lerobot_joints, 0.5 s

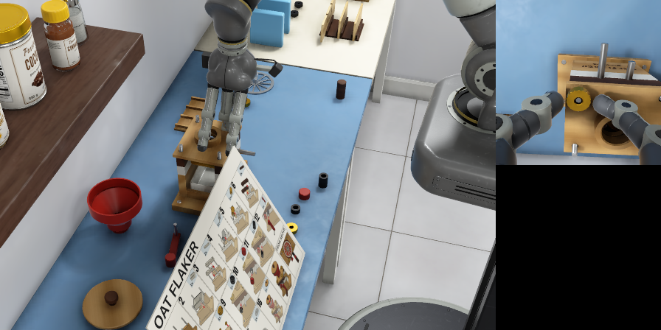R joints 2 31 5 112 -16 43 -101, 563 20 178, 1 0 -100, -11 99 0, 31, tips 0 -28 176, 30 125 157, 0 26 178, -30 123 158. Torso joints 907. Base. Camera 89 1090 1098, 28 -68 -67, -93 -38 -1
{"j1.pos": 2.0, "j2.pos": 31.0, "j3.pos": 5.1, "j4.pos": 112.0, "j5.pos": -15.6, "j6.pos": 42.7, "j7.pos": -101.2, "grip.pos": 20, "thumb_x.pos": 0.0, "thumb_y.pos": -27.9, "thumb_z.pos": 176.1, "index_x.pos": 30.3, "index_y.pos": 124.9, "index_z.pos": 156.6, "middle_x.pos": 0.0, "middle_y.pos": 26.0, "middle_z.pos": 178.1, "ring_x.pos": -30.3, "ring_y.pos": 123.2, "ring_z.pos": 158.4, "t1.pos": 907.0, "forward.pos": 0.0, "left.pos": 0.0, "turn_left.pos": 0.0}

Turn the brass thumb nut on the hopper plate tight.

{"j1.pos": 13.7, "j2.pos": 32.7, "j3.pos": 19.3, "j4.pos": 111.7, "j5.pos": -28.4, "j6.pos": 44.5, "j7.pos": -155.0, "grip.pos": 20, "thumb_x.pos": 0.0, "thumb_y.pos": -27.9, "thumb_z.pos": 176.2, "index_x.pos": 30.3, "index_y.pos": 124.8, "index_z.pos": 156.7, "middle_x.pos": 0.0, "middle_y.pos": 25.6, "middle_z.pos": 177.4, "ring_x.pos": -30.3, "ring_y.pos": 126.1, "ring_z.pos": 156.4, "t1.pos": 906.4, "forward.pos": 0.0, "left.pos": 0.0, "turn_left.pos": 0.0}
